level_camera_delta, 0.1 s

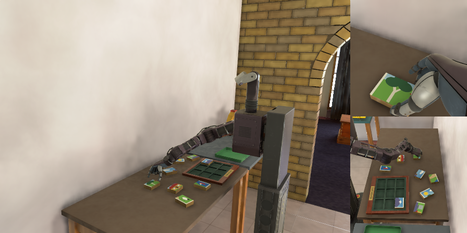R -109 716 1563, -26 89 -38, -82 0 57, 47, tips 13 -1 104, 13 80 106, 5 37 62, -8 33 55, -18 33 50. Base. Camera 767, 1 21 98, 100 -3 0

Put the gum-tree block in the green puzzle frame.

R499502499500500500499m500501500r500500499l500500500 B500500500
